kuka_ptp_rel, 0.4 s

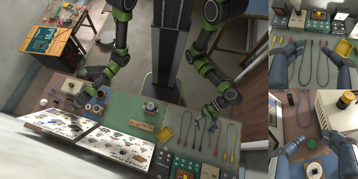R joints 24 12 79 -30 -51 156, 507 -565 885, -26 -66 -71, -97 16 20, 38, tips 0 -28 146, 12 27 147, -12 27 146. L joints 37 -12 121 58 -98 50, 476 329 996, 71 0 -71, 0 -100 0, 39, tips 0 29 146, 12 -28 147, -12 -28 146. Torso joints 712. Base. Camera 690 94 1912, -34 -22 -91, -30 95 -12

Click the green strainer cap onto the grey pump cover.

R: PTP_REL {A1 -0.37, A2 1.05, A3 -8.69, A4 -4.52, A5 6.58, A6 6.34}
R: GRIP(38.3)
L: GRIP(39.8)
